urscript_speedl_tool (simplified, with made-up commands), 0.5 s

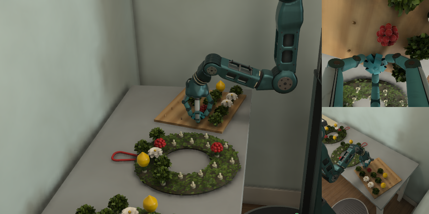R 98 797 1480, 0 100 0, 80 0 -59, 53, tips 0 -35 152, 30 17 152, -30 17 152. Base. Camera 1695, -3 45 89, 100 7 0

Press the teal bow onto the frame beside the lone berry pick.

speedl(in_tool([0.000, 0.000, -0.022, 0.00, 0.00, 0.00]), a=5)
rq_move(191)
set_thumb([0.000, 0.002, 0.000])
set_index([-0.003, 0.000, 0.000])
set_middle([0.003, 0.000, 0.000])
set_base([0.000, 0.000, 0.000])
